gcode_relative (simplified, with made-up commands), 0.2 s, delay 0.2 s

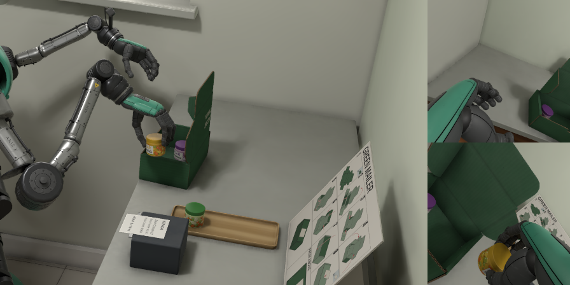R 493 -277 144, 15 -26 -95, 92 -32 23, 40, tips 15 20 124, 21 75 125, 4 76 125, -13 71 122, -27 73 109. L 589 137 155, -3 -83 -56, -100 3 1, 56, tips 15 -12 124, 21 -82 125, 4 -83 125, -13 -83 122, -28 -84 109. Base. Camera -79 -1797 975, 39 80 -45, 92 -38 11

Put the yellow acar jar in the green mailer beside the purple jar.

T1 G91 G1 X23.8 Y30.0 Z-3.0 A0.0 B0.0 C0.0 S25.2
T2 G91 G1 X0.0 Y0.0 Z0.0 A0.0 B0.0 C0.0 S56.0
